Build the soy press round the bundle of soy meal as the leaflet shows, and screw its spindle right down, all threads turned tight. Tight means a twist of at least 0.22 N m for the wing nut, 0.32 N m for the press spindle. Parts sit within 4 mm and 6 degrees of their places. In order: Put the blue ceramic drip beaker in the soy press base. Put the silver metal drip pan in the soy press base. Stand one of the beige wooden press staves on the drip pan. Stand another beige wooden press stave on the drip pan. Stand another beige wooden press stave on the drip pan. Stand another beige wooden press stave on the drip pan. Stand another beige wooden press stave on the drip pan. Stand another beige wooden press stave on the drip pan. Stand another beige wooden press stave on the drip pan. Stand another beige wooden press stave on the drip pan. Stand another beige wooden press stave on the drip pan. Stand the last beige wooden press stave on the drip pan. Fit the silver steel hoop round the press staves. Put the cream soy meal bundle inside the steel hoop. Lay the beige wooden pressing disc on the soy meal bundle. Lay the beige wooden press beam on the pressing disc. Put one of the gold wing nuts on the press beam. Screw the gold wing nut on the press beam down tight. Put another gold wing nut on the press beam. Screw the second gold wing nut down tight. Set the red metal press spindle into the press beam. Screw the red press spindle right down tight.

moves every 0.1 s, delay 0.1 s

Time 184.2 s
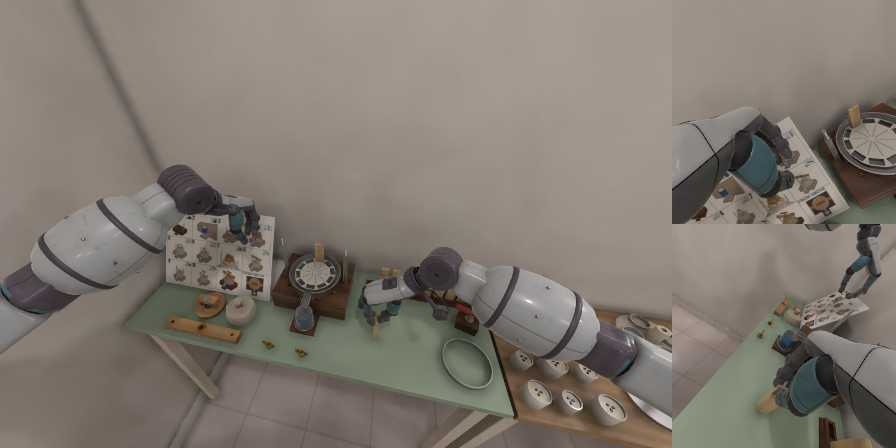C539 R528659344496600501403496524002t521545653i534567655m509569654e641603266 L432622389501600500479500402019t521462653i533423654m509422654e352596280 E506538

R499502500
R500504500501501500500
R500505500
R500505500
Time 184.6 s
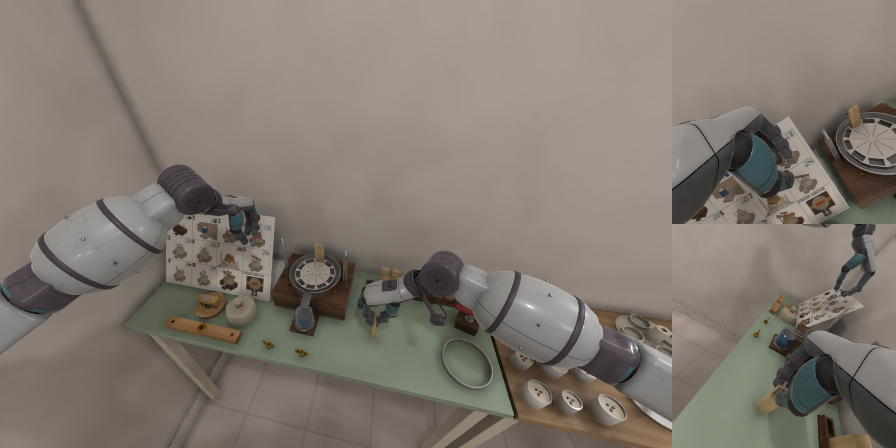C539 R528660344495600503404495528002t521545653i534567655m509569654e642604265 L432622389501600500479500402019t521462653i533423654m509422654e352596280 E506538

R500505500
R500504500
hold
hold
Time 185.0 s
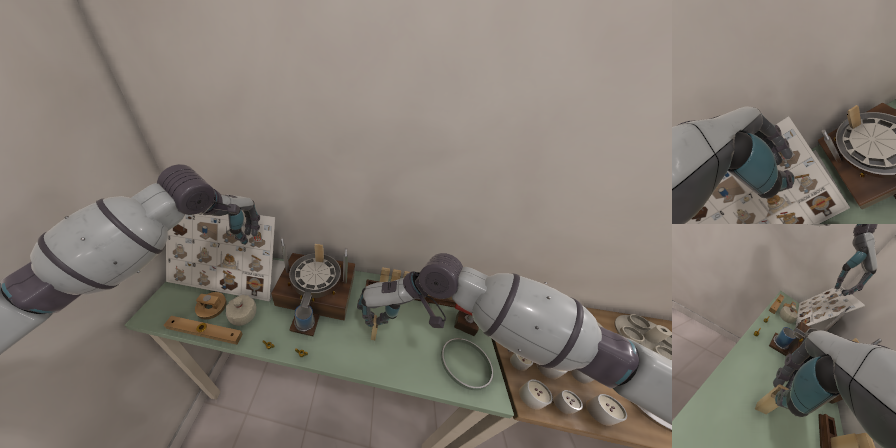C539 R528661344495600504404495528002t521545653i534567655m509569654e642605265 L432622389501600500479500402019t521462653i533423654m509422654e352596280 E506538

hold
R500500500
hold
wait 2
Rt503519494i497489496m500492497
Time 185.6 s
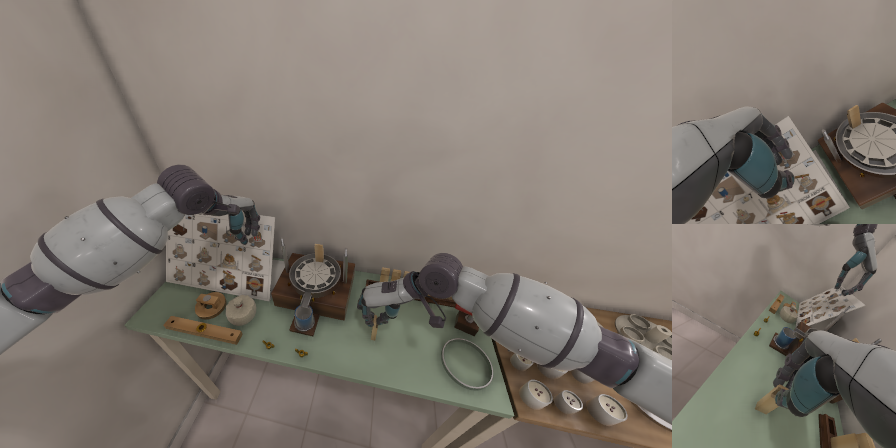C539 R528661344495600503404495528002t521545653i534567655m509569654e642605265 L432622389501600500479500402019t521462653i533423654m509422654e352596280 E506538

Rt501508498i499496499m500497499
Rt500499500i500501500m499500500
Rm499500500
Rm500501500
Rt500500499i500501500
Rt500498500i500502500m500503500
Rt501494500i501510501m500507500
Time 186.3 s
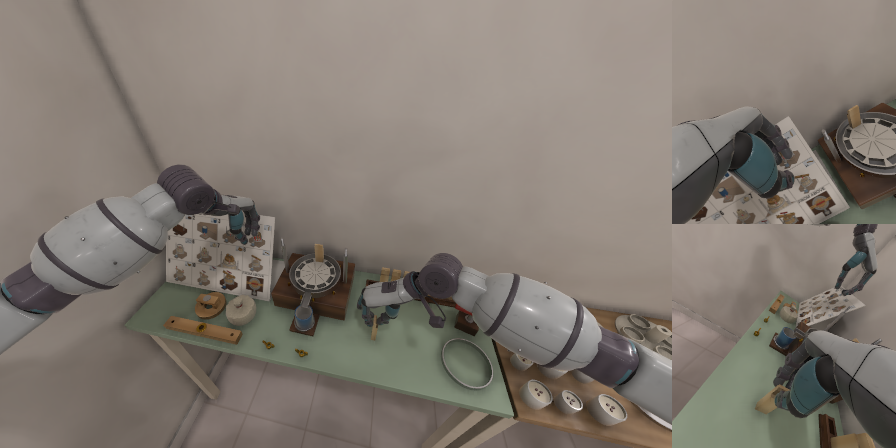C539 R528661344495600504404495528006t520543654i534568655m509570655e642605265 L432622389501600500479500402019t521462653i533423654m509422654e352596280 E506538

Rt501493500i499510499m500508499
Rt501496500i499507499m500504500
Rt501500500i499502499
Rt500502500
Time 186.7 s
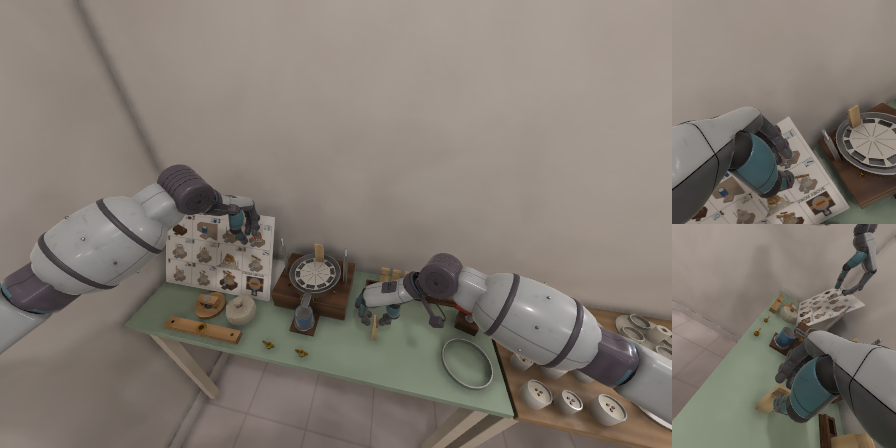C539 R528661344495600504404495528021t521537653i534578655m509578654e642605265 L432622389501600500479500402019t521462653i533423654m509422654e352596280 E506538

Lt500501500i500498500m500499500
R500494500 L504495498499502500500t500503500i500497500m500498500
R501486500 L510489495499504500500
R511477496500504500500 L526489488500512499500
R526472491499510499500 L543498480500520498500
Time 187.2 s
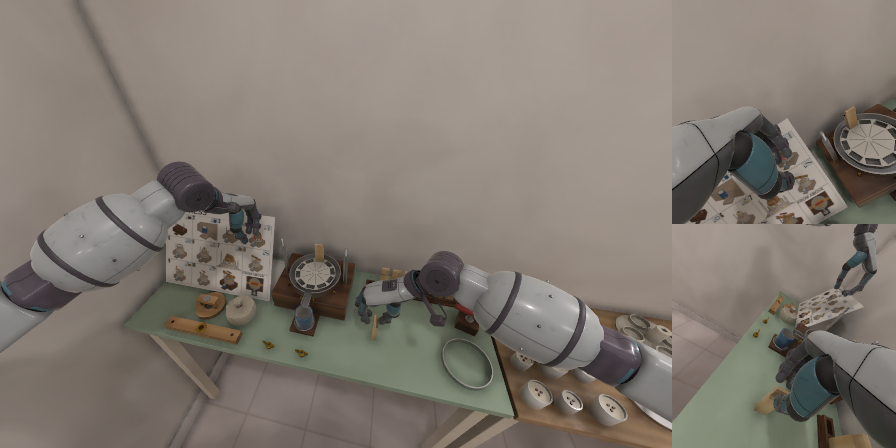C539 R528658344496600504404495528019t521538653i534578655m509577655e642604265 L434620388501600499476499403024t521464653i533420654m509420654e353595281 E506538

R543475484498516498500 L553506475499525498500
R556483480498521498500 L556512473499527498500
R562495477498524498500 L557517473499527497500
R560502479498523499500 L556519474498527497500
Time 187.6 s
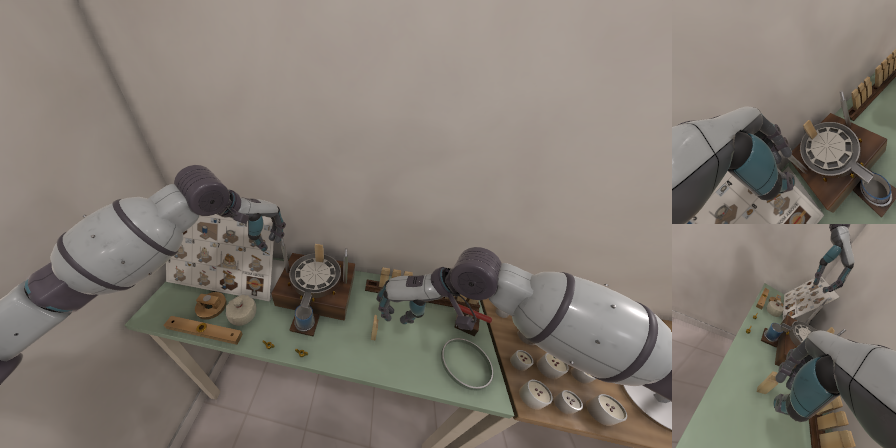C539 R541649339498600503411497545019t521538653i534578655m509577655e654594251 L451620380502600498450500413025t521465653i533420654m509420654e357599284 E506538

R544509484498517499500 L556520475498527497500
R526515491499510499500 L556520476498526497500
R510513497 L556521476497526497500
R503506500 L556521476497527498500
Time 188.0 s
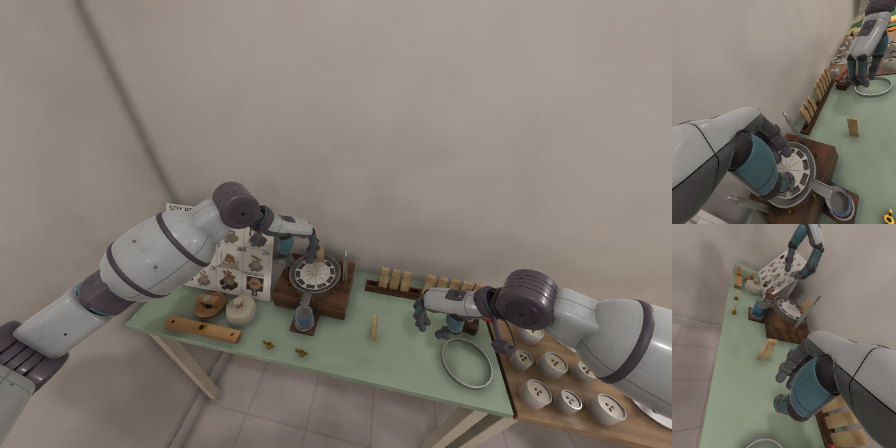C539 R563652331500600500428500569019t521538653i534578655m509577655e663584234 L478629367505600495418501443025t521465653i533420654m509420654e367607291 E506538

L557520475497527498500
L557520474497526498500
L556521474497526499500
L555523475497526499500
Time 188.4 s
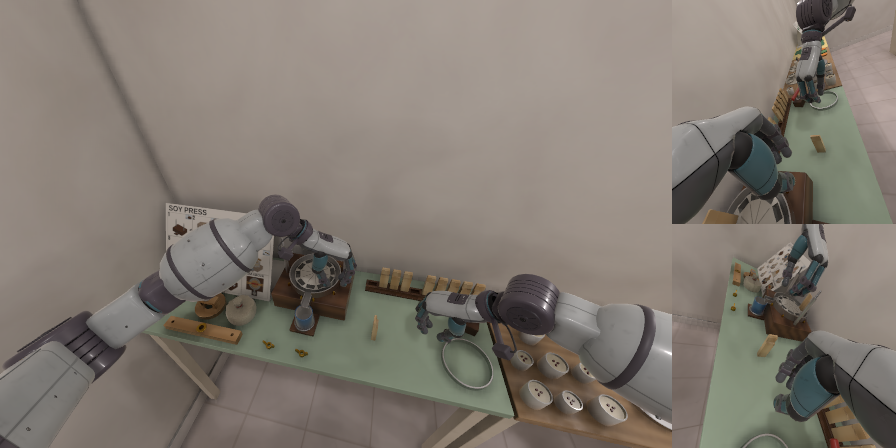C539 R564653331500600500428500570019t521538653i534578655m509577655e663584233 L499637357504599490403502474025t521465653i533420654m509420654e384615299 E506538

L552527477497524499500
L547531479498522499500
L533528485499515500500
L518523491499508500500
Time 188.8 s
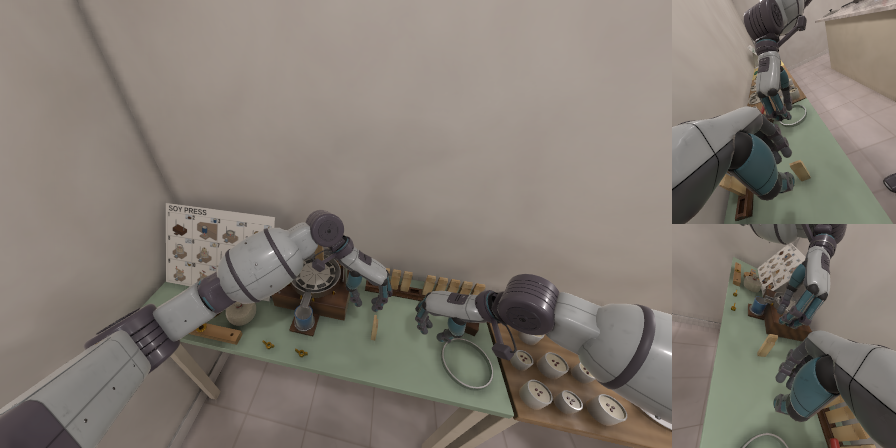C539 R564653331500600500428500570019t521538653i534578655m509577655e663584233 L524649346501599485401503515025t521465653i533420654m509420654e404621307 E506538

L506513497
L500505499
L499500501
hold
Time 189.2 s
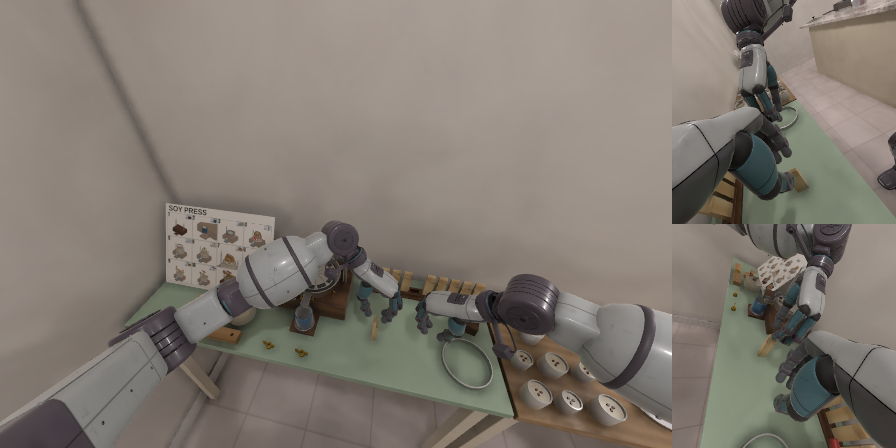C539 R564653331500600500428500570019t521538653i534578655m509577655e663584233 L529655343499599484402503522025t521465653i534420654m509420654e409623308 E506538

hold
hold
hold
L498508500501500499500
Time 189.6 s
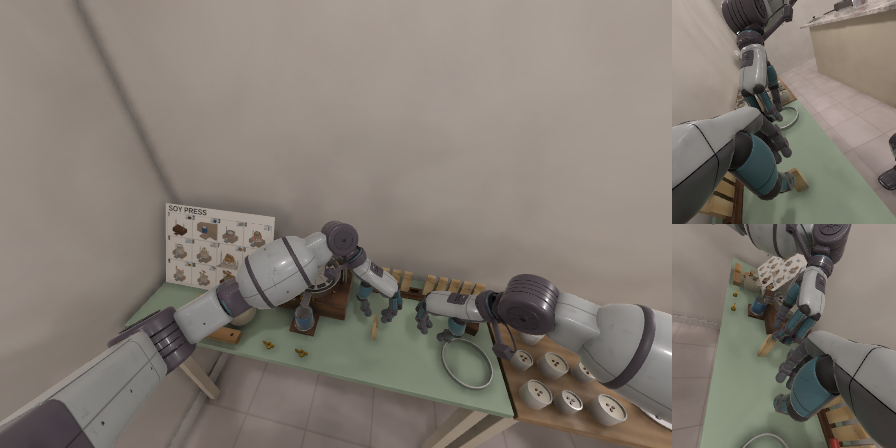C539 R564653331500600500428500570019t521538653i534578655m509577655e663584233 L529656343499599484402503522025t521465653i534420654m509420654e409623307 E506538

L497515499501500498500t501498500i500501500m500502500
L498519499t501495500i500504500m500505500
L499517500500500499500
L500511500t500495500i500504500m500505500
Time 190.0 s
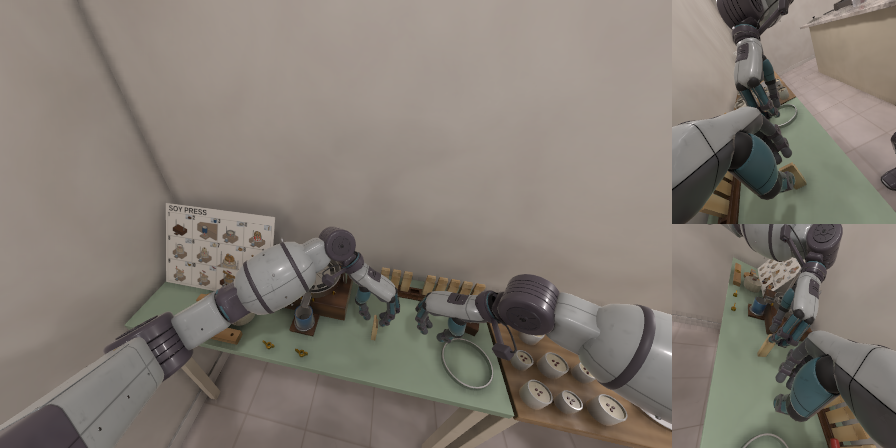C539 R564653331500600500428500570019t521538653i534578655m509577655e663584233 L528661343501599484402505522021t521463653i534421654m509422654e408625305 E506538

Lt500496500i500504500m500505500
Lt500496500i500504500m500505500
Lt500496500i500504500m500505500
Lt500496500i500505500m500505500
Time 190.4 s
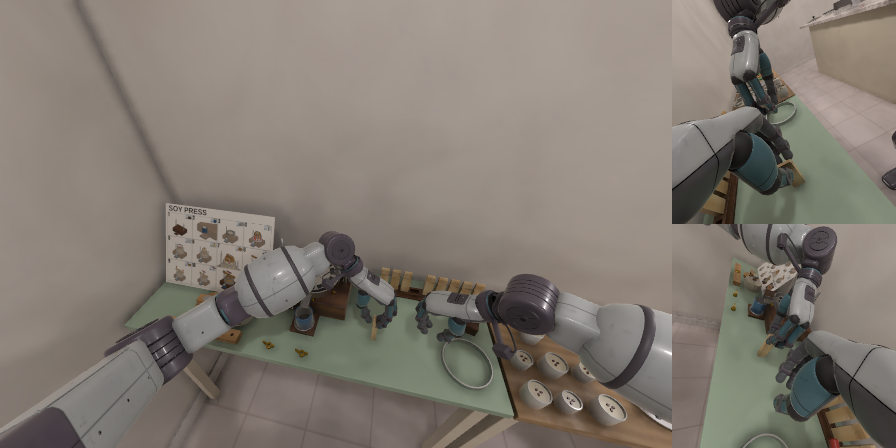C539 R564653331500600500428500570019t521538653i534578655m509577655e663584233 L528663343502599484403505522010t522457653i534426654m509428654e408626304 E506538

Lt499501500i500505500m500501500
Li500505500
Lt500495498i500501499m499503498
Lt501485496i499503498m499507497
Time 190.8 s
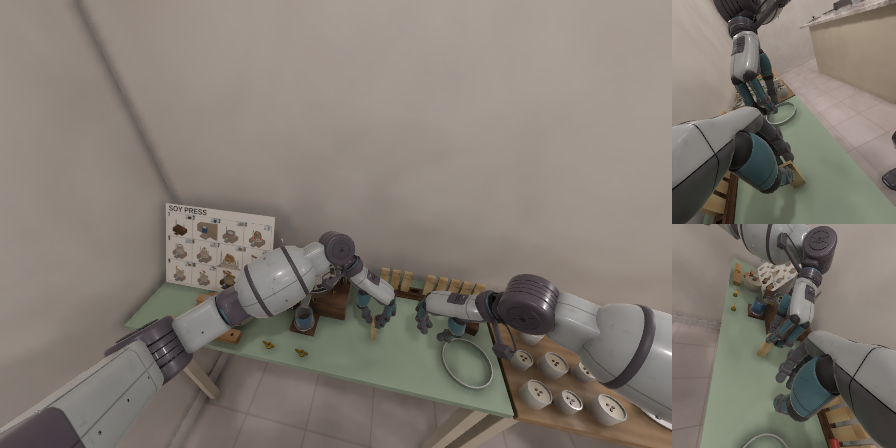C539 R564653331500600500428500570019t521538653i534578655m509577655e663584233 L528663343502599484403505522007t521458654i534431655m509430655e408626304 E506538

Lt503478493i498506497m499510496
Lt502478493i498509497m499511496
Lt502480493i498510496m499511495
hold
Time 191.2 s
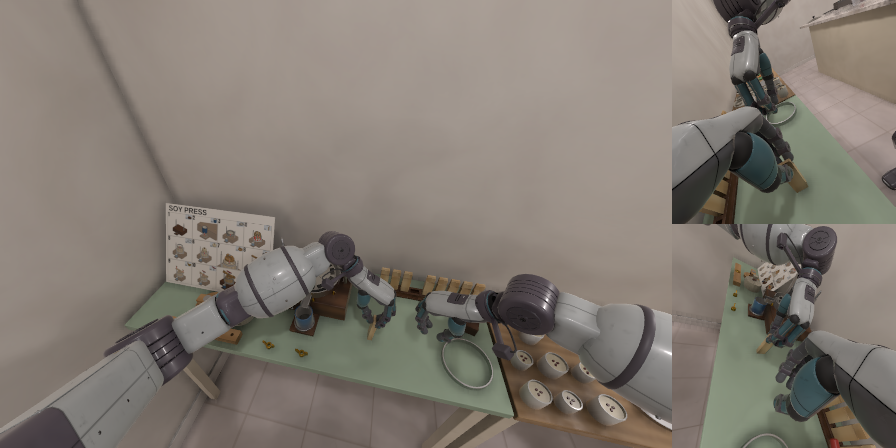C539 R564653331500600500428500570019t521538653i534578655m509577655e663584233 L528663343502599484403505522003t522454653i533430655m509431655e408626304 E506538

hold
L500492500
L500482500
L498467502500498500500
L496456504500495500500
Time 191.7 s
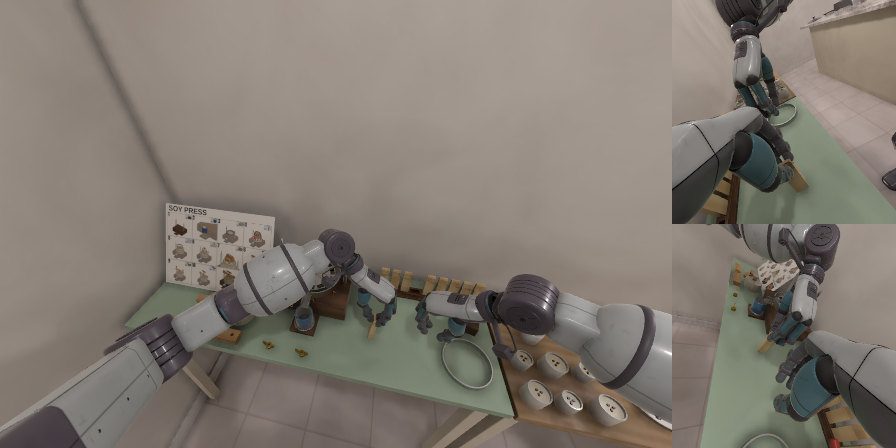C539 R564653331500600500428500570019t521538653i534578655m509577655e663584233 L528660343502599484403505522003t522454653i533430654m509431655e408625305 E506538

L490447510500489500500
L484445515500482500500
L477450521499475500500e473481502
L473458525499470500500
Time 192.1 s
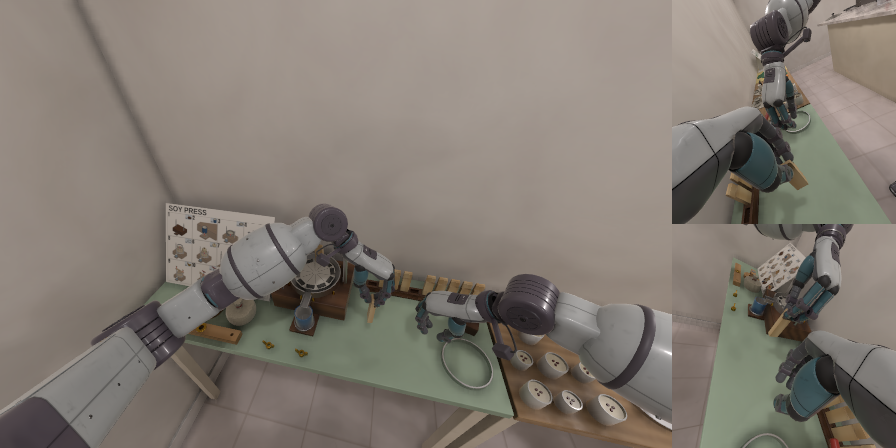C539 R564653331500600500428500570019t521538653i534578655m509577655e663584233 L524639347504599486400505506002t522454653i533430654m509431655e402619308 E506538

L470467529500467500500
L470475529500466500500
L470482528500466500500
L471485528500466500500
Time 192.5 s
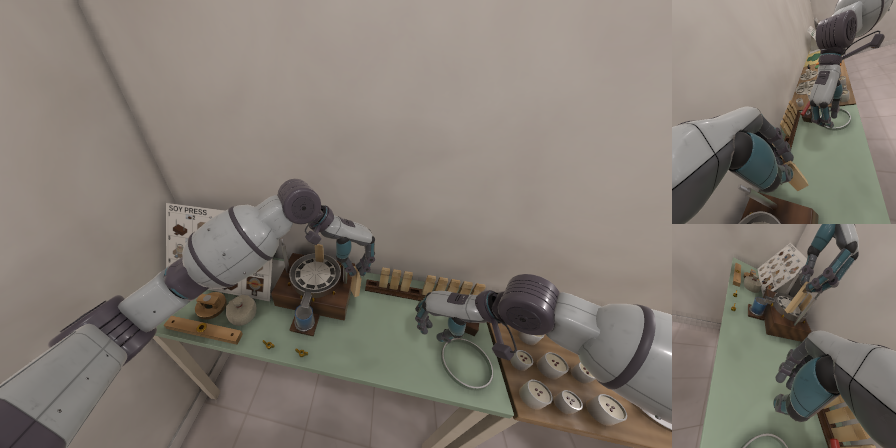C539 R564653331500600500428500570019t521538653i534578655m509577655e663584233 L512624359510599488408504460002t522454653i533430654m509431655e391613306 E506538

L471487528500466501500
L471489528500466501500
L471490528501466501500
L471491528501466501500
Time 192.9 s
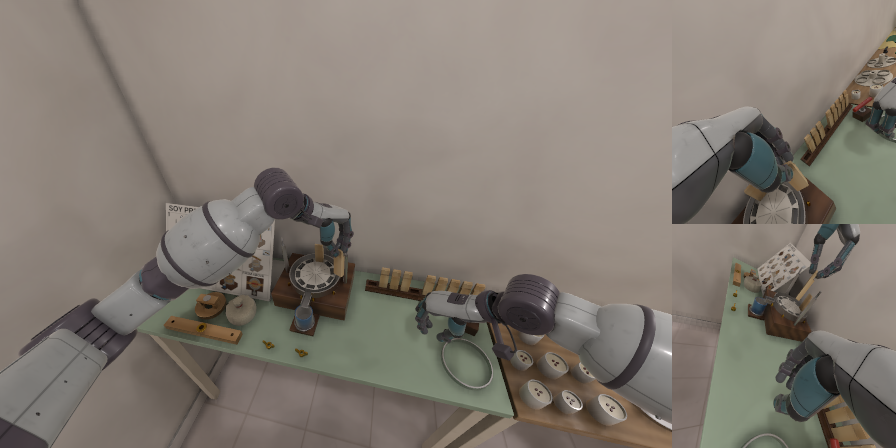C539 R564653331500600500428500570019t521538653i534578655m509577655e663584233 L500618371515599493439503421002t522454653i533430654m509431655e384611303 E506538

L471490528500466501500
L472492529500466501500m499512494
L472494529500466501500
L472497528500466502500
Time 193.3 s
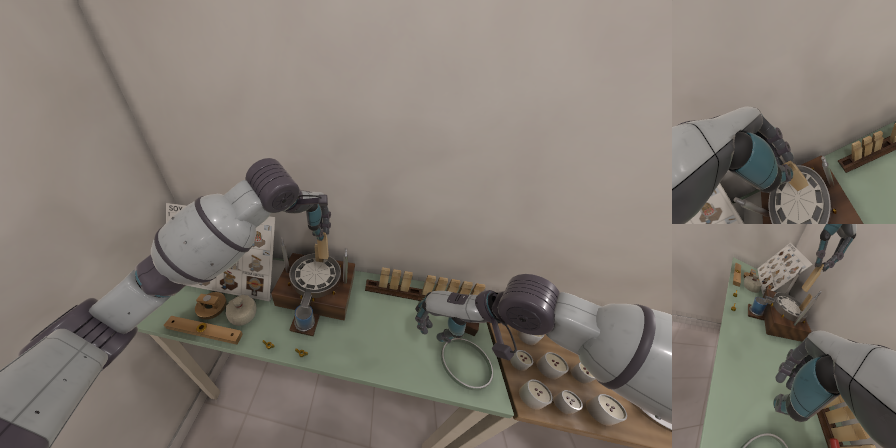C539 R564653331500600500428500570019t521538653i534578655m509577655e663584233 L488614384516599500484503401002t522454653i533430654m509431655e385611304 E506538

L472502528500466502500
L475510526500468502500
L485525518500479502500e511507501
L496537508500491502500e504511493
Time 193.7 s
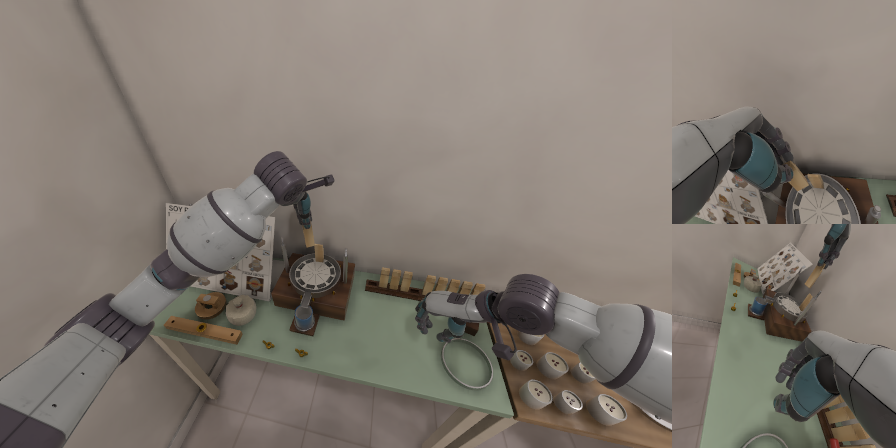C539 R564653331500600500428500570019t521538653i534578655m509577655e663584233 L476614396514599507532502405002t522454653i533430654m510431655e392612308 E506538

L501543503e501514489
L503541501e500515488
L503533501e500512490
L502525500e500508492
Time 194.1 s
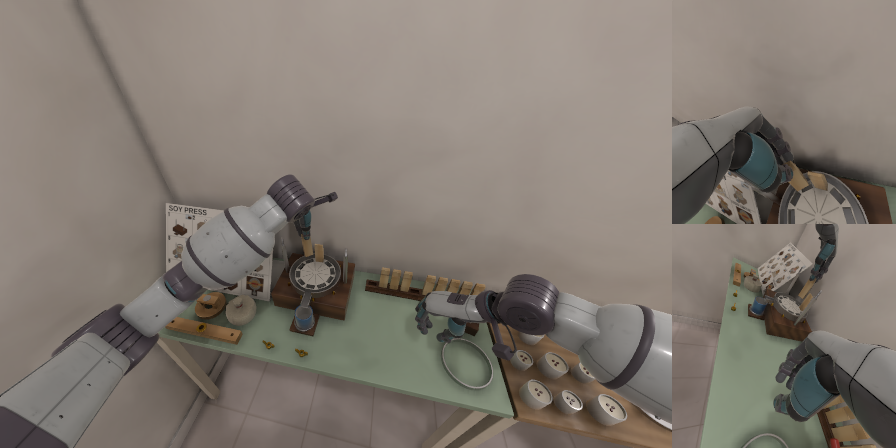C539 R564653331500600500428500570019t521538653i534578655m509577655e663584233 L475630398512599508540502408002t522454653i533430654m510431655e393618304 E506538

L501514500
hold
hold
hold
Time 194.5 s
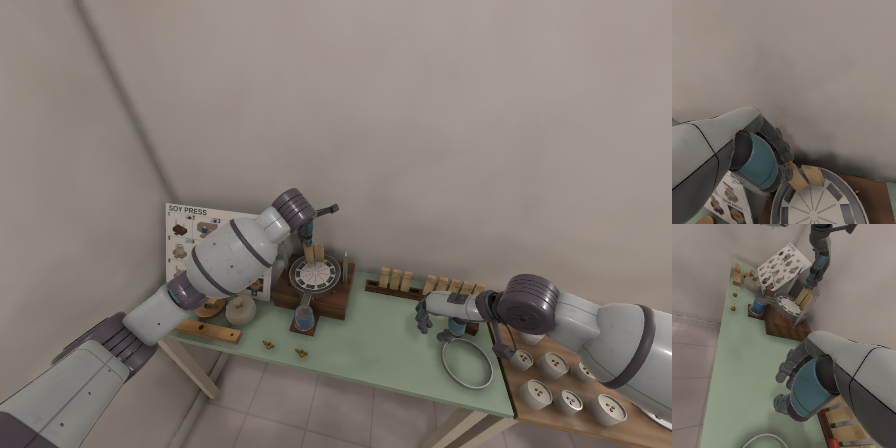C539 R564653331500600500428500570019t521538653i534578655m509577655e663584233 L476637399512599508540503408002t522454653i533430654m510431655e393620302 E506538

hold
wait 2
L502498501502501503500
L503496501504503505500
L503496501504502504500
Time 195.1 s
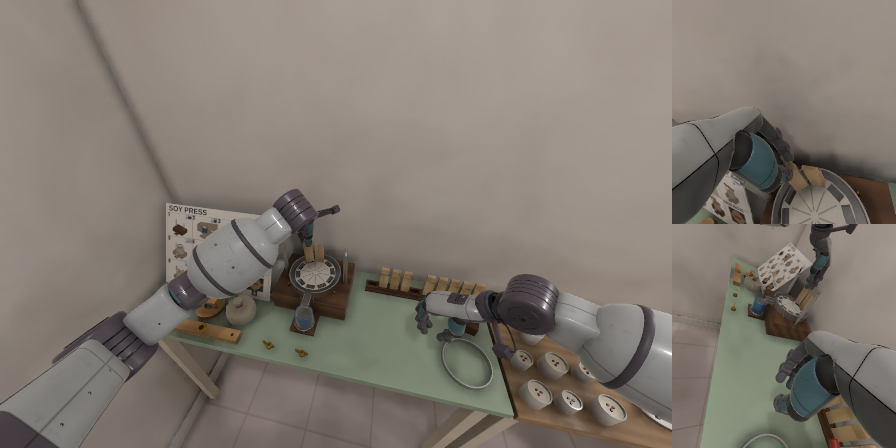C539 R564653331500600500428500570019t521538653i534578655m509577655e663584233 L476636399510599510539506408002t522454653i533430654m510431655e393620302 E506538

L501499501502501502500
hold
L500500500
hold
hold
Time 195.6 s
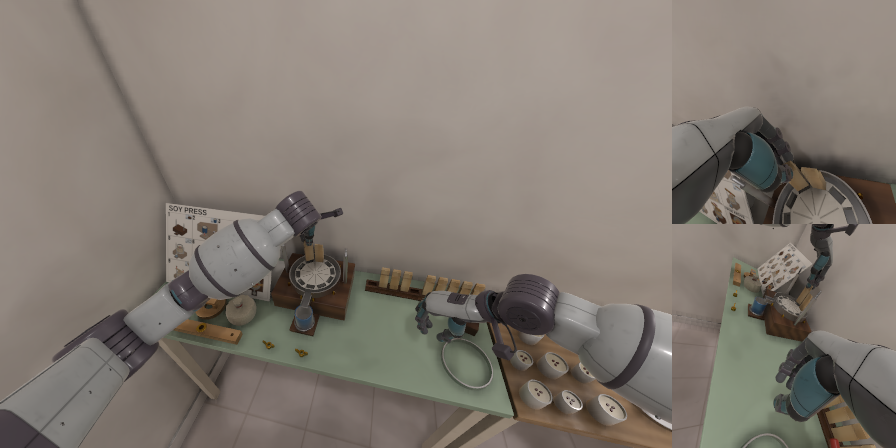C539 R564653331500600500428500570019t521538653i534578655m509577655e663584233 L477635399507599512537509407002t522454653i533430654m510431655e393619303 E506538

hold
L500501500
L500503500499499501500
L500504500t501481493i499509497m498512493
L500504500
L500505500
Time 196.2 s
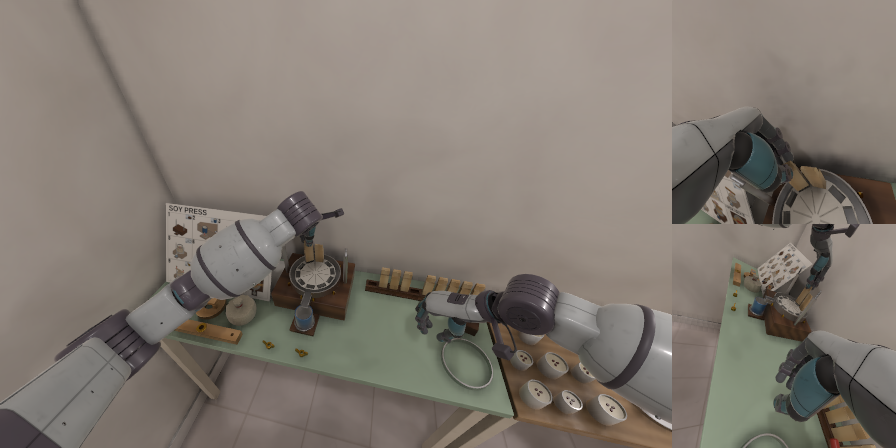C539 R564653331500600500428500570019t521538653i534578655m509577655e663584233 L477636399506599512538508408002t522454653i533430654m510432655e394619303 E506538

L500505500
L500505500
L500505500
L500506499
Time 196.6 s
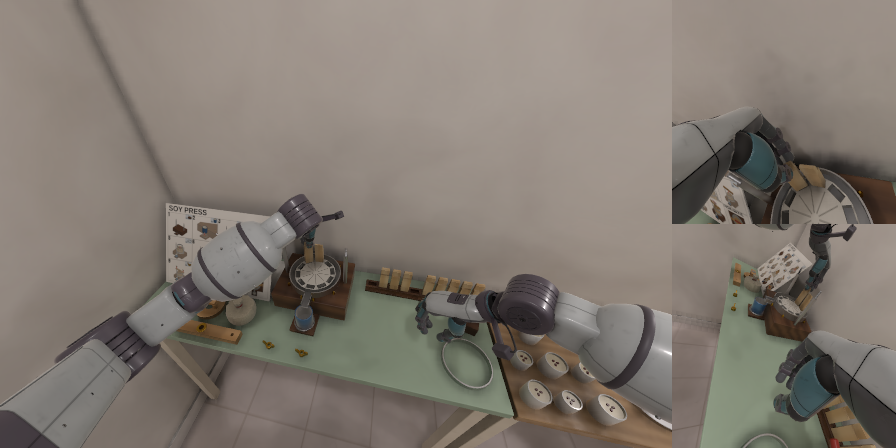C539 R564653331500600500428500570019t521538653i534578655m509577655e663584233 L477638399506599512538509408002t522454653i534431654m509432654e394620302 E506538

L500508499
L500500501500500500500
L499500501
hold
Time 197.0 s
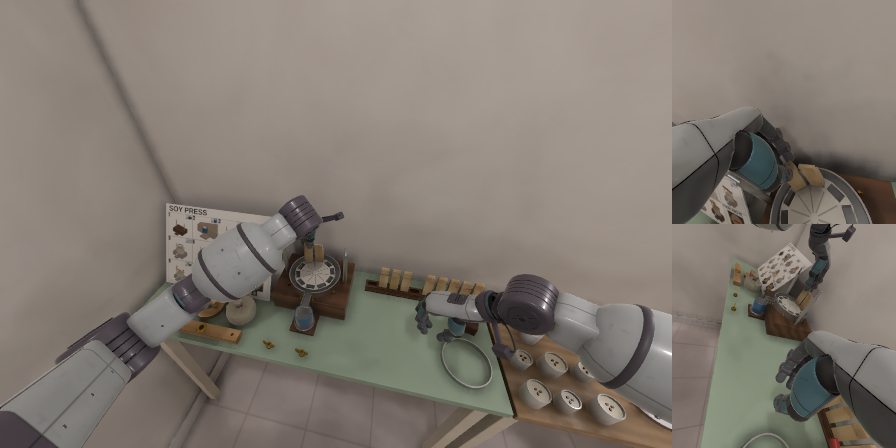C539 R564654331500600500428500570019t521538653i534578655m509577655e663584234 L477638399506599512538509408002t522454653i534431654m509432654e394620302 E506538

hold
hold
hold
L500495499
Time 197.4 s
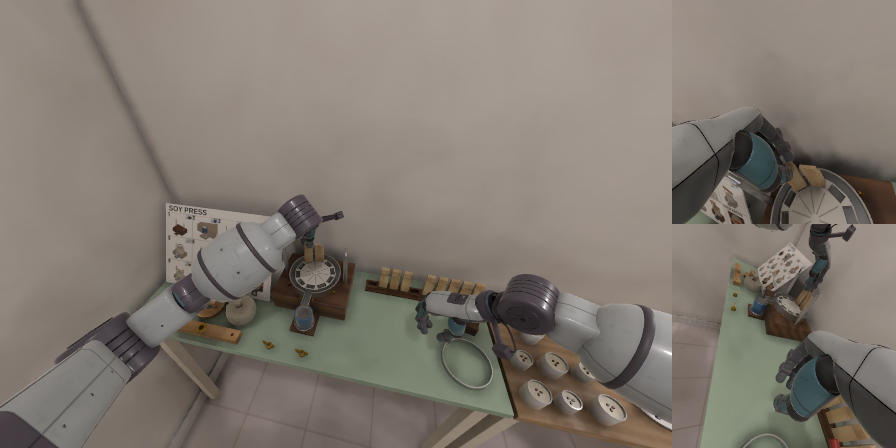C539 R564653331500600500428500570019t521538653i534578655m509577655e663584233 L476638399506599512538509408002t522454653i534431654m509432654e394620302 E506538

L500490499
L500491500
hold
hold
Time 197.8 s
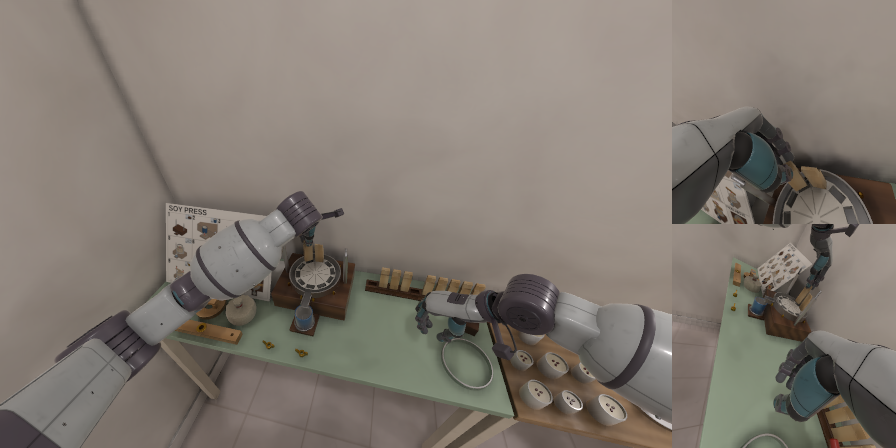C539 R564653331500600500428500570019t521538653i534578655m509577655e663584233 L476636399506599512538509408002t522454653i534431654m509432654e394620303 E506538

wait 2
L500500500500500499500
L499500500501501496500
L499501500501501495500
L498504500
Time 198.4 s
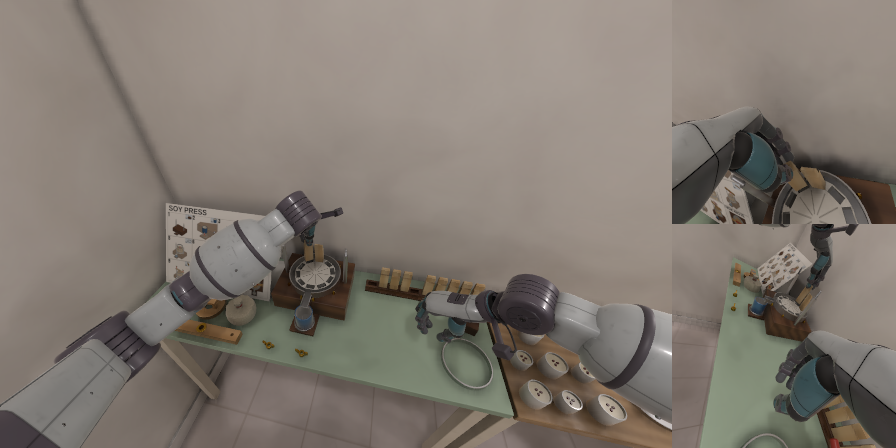C539 R564653331500600500428500570019t521538653i534578655m509577655e663584233 L477636399507599512537508408002t522454653i534431654m509432654e393620302 E506538

L500506500
L500506500
L501506500
L500506500
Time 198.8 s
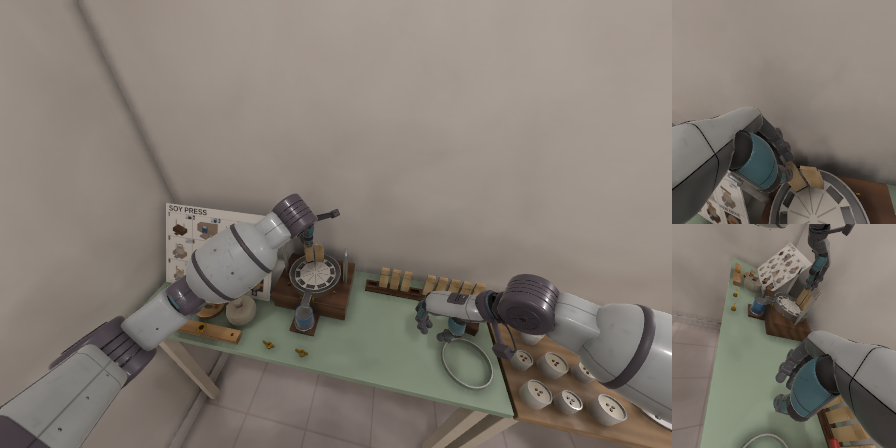C539 R564653331500600500428500570019t521538653i534578655m509577655e663584233 L476637399511599513537508407002t522454653i534431654m509432654e392621300 E506538

L500506500
L500506500
L500506500
L500506500
